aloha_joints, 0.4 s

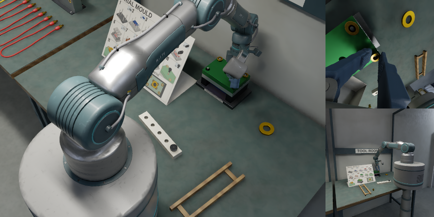R joints -5 77 57 -11 60 -119, 674 20 119, -23 -19 -95, -72 -63 30, 22. Torso joints 438. Base. Camera -178 -449 1156, 43 44 -79, 71 -70 0
[-0.095, 1.352, 0.995, -0.195, 1.052, -2.076, 0.24, 0.438, 0.000, 0.000, 0.000]

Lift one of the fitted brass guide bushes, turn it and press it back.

[-0.115, 1.325, 1.060, -0.277, 0.974, -2.253, 0.18, 0.438, 0.000, 0.000, 0.000]
